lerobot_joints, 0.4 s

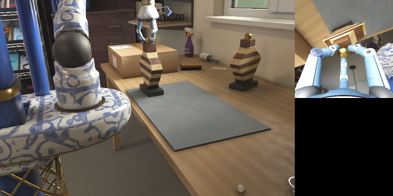R joints -81 36 -58 85 31 77 164, 420 331 266, 0 0 -100, -81 -59 1, 26, tips 0 -21 147, 17 11 146, -19 10 148. Torso joints 492. Base. Camera 28 -791 431, 29 89 -36, 94 -33 -4
{"j1.pos": -80.7, "j2.pos": 36.0, "j3.pos": -58.5, "j4.pos": 85.0, "j5.pos": 30.9, "j6.pos": 76.7, "j7.pos": 163.7, "grip.pos": 18, "thumb_x.pos": 0.0, "thumb_y.pos": -21.4, "thumb_z.pos": 146.9, "index_x.pos": 17.1, "index_y.pos": 10.7, "index_z.pos": 146.2, "middle_x.pos": -18.5, "middle_y.pos": 10.2, "middle_z.pos": 147.6, "t1.pos": 491.9, "forward.pos": 0.0, "left.pos": 0.0, "turn_left.pos": 0.0}

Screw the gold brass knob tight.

{"j1.pos": -78.3, "j2.pos": 33.8, "j3.pos": -53.6, "j4.pos": 85.0, "j5.pos": 27.4, "j6.pos": 75.5, "j7.pos": 140.1, "grip.pos": 23, "thumb_x.pos": 0.0, "thumb_y.pos": -26.5, "thumb_z.pos": 146.4, "index_x.pos": 22.0, "index_y.pos": 13.0, "index_z.pos": 145.9, "middle_x.pos": -22.8, "middle_y.pos": 13.3, "middle_z.pos": 147.1, "t1.pos": 491.4, "forward.pos": 0.0, "left.pos": -0.1, "turn_left.pos": 0.0}
